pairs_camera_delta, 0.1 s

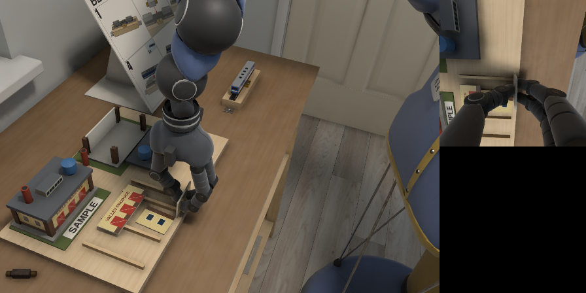R -72 92 819, -6 74 67, 93 29 -24, 0, tips 0 -6 176, 15 14 178, -15 15 178. Camera 667, 6 -74 -67

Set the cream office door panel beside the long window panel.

position x=+0 y=+0 z=+0 thumb thumb_x=+0 thumb_y=+11 thumb_z=-5 index index_x=+0 index_y=-9 index_z=-3 middle middle_x=+0 middle_y=-8 middle_z=-3
